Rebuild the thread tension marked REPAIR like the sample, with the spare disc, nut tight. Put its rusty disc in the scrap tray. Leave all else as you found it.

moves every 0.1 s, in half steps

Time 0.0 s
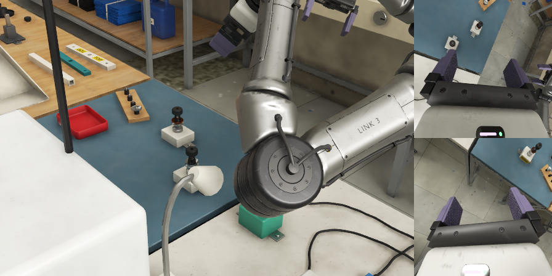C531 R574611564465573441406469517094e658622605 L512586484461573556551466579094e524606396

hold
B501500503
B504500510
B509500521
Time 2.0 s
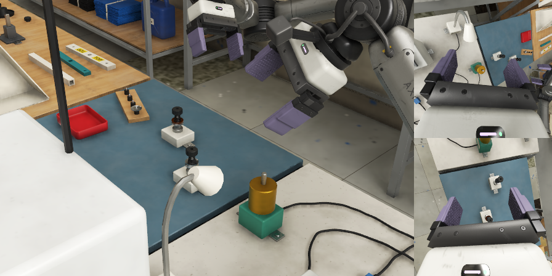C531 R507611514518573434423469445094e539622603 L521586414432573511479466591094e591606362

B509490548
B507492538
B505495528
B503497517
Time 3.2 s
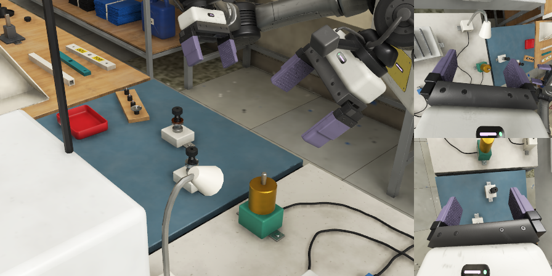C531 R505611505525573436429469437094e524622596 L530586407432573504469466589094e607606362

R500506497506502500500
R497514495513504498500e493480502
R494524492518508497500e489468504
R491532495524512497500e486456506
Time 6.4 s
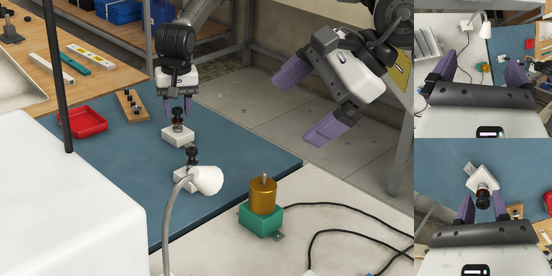C531 R484654528500600500401500484037e519591600 L530586407432573504469466589094e607606362

hold
R500500500500500500463
hold
hold
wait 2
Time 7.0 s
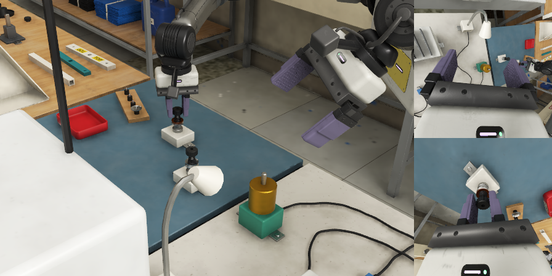C531 R484654528500600500401500484025e519591600 L530586407432573504469466589094e607606362

hold
hold
hold
R500500500500454500500e500494500
R500500500500408500500
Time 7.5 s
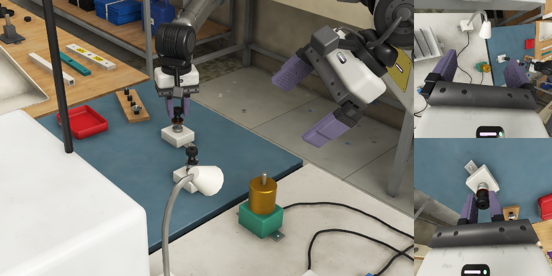C531 R484654528500600500406500465025e519590600 L530586407432573504469466589094e607606362

R500500500500382500500
R499500501500382500500e500496500
R497500500500382500500
R497500500500382500500
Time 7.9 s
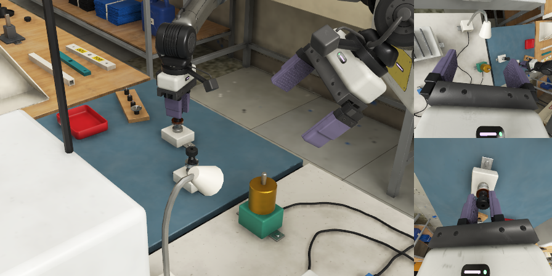C531 R484654528500600500463500407025e519590600 L530586407432573504469466589094e607606362

R499500499500382500500e500498500
R499500499500382500500
R499500499500382500500
R497500497500382500500e498498496
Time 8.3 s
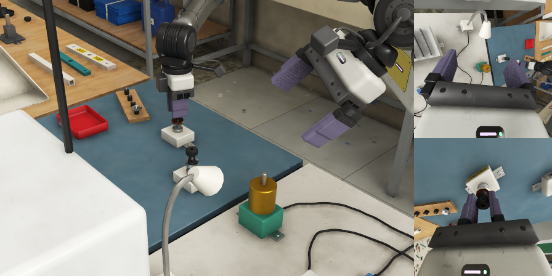C531 R484654529500600500543500410025e519590600 L530586407432573504469466589094e607606362

R497500497500382500500
R497500497500382500500
R498500496500382500500e498498496
R498500496500382500500
